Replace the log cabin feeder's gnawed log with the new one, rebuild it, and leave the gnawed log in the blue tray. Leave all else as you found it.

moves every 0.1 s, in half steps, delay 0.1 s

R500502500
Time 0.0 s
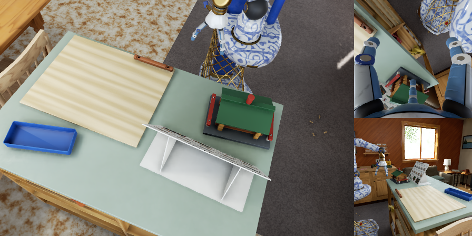C560 R556711474500600500600500495142t500418647i571541647m429541647e608629533

R500498500
R500486500e499484502
R500472500e500468500
R500460500e500458500
R500450500e500458504
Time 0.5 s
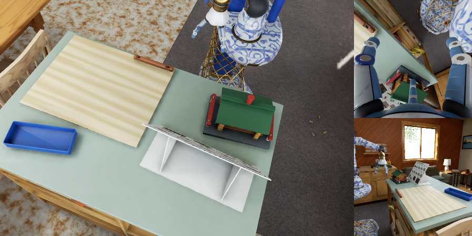C560 R556707474500600500600500495142t500418647i571541647m429541647e608626533

R500450500e500458504
R500460500e499458502
R500462500e500458500
R500462500e500458500
R499460502e499458502
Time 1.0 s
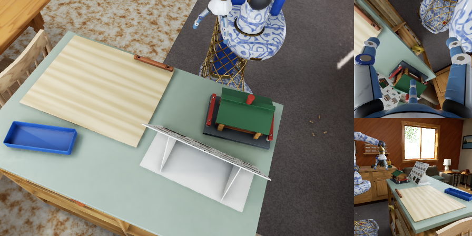C560 R556694474500600500600500495142t500418647i571541647m429541647e608614534

R500460500e499458502
R500460500e499458502
R500464500e500458500
R500476500e500458496
R500488500e499474497
